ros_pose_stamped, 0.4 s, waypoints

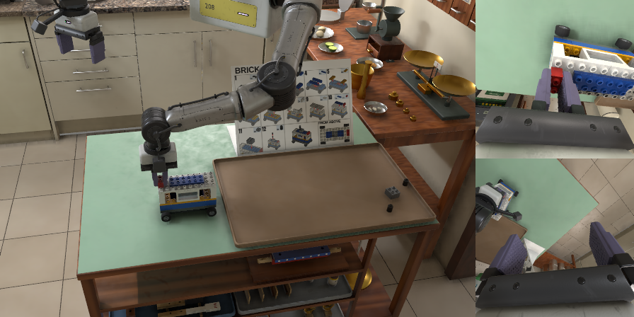R 593 -140 437, 0 0 -100, 0 -100 0, 94. L 606 84 124, 1 1 -100, -64 77 0, 14. Base. Camera 1385 711 958, -71 -36 -61, -47 88 4
right_pose: {position: {x: 0.5932, y: -0.1396, z: 0.4369}, orientation: {x: 1.000, y: 0.000, z: 0.000, w: 0.000}}
right_gripper: {position: 0.0940}
left_pose: {position: {x: 0.6060, y: 0.0844, z: 0.1239}, orientation: {x: -0.341, y: 0.940, z: 0.002, w: 0.006}}
left_gripper: {position: 0.0143}
base: {forward: 0.0000, left: 0.0000, turn_left: 0.000}

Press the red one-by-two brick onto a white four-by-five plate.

right_pose: {position: {x: 0.5931, y: -0.1395, z: 0.4371}, orientation: {x: 1.000, y: 0.000, z: 0.000, w: 0.000}}
left_gripper: {position: 0.0253}
base: {forward: 0.0000, left: 0.0001, turn_left: 0.000}
